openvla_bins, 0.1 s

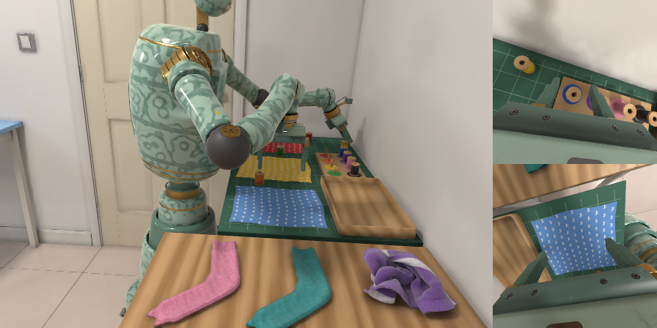R 99 4 1000, -3 93 36, -100 -5 3, 110. L 432 -112 1516, 54 77 33, 6 36 -93, 56. Base. Camera 521, 4 -93 -36

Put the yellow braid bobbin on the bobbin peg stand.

128 128 128 128 128 128 255 132 124 141 128 124 127 129 128 128 128
